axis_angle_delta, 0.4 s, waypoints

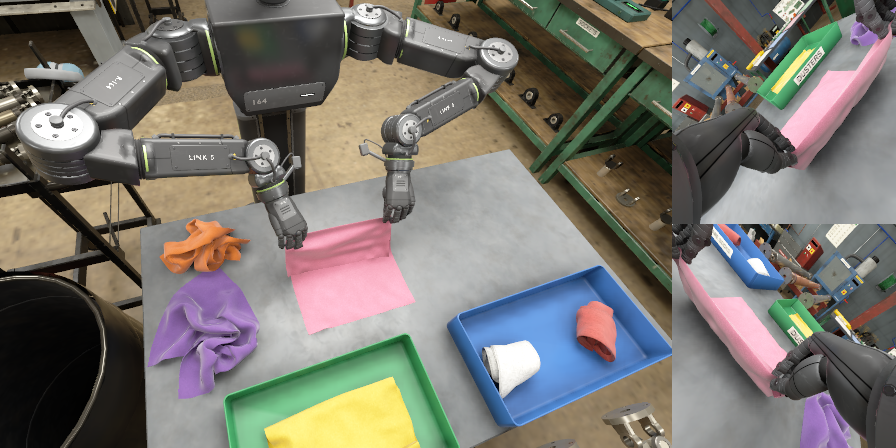R 441 -62 930, 10 3 -99, 96 28 10, 0, tips 14 31 105, 19 42 105, 3 42 104, -11 38 102, -24 40 92. L 441 159 930, 10 -3 -99, -96 27 -10, 0, tips 14 -32 105, 18 -44 106, 3 -41 105, -11 -38 102, -23 -40 92. Base. Camera 802 -150 1563, -50 24 -83, 33 94 8

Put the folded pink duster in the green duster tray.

right position: 8.8 -1.7 11.4; rotation: 0.24 -0.97 -0.02 11.1; thumb: 0.0 1.7 -0.7; index: -0.2 -0.8 -0.3; middle: 0.0 -0.3 -0.1; ring: 0.0 0.0 0.0; little: 0.0 0.1 0.0
left position: 8.8 -1.7 11.4; rotation: -0.26 -0.96 0.00 11.4; thumb: 0.0 -1.7 -0.6; index: -0.1 1.1 -0.4; middle: 0.1 0.2 -0.2; ring: 0.0 0.0 0.0; little: 0.0 -0.1 0.0
base: 0.0 0.0 0.0
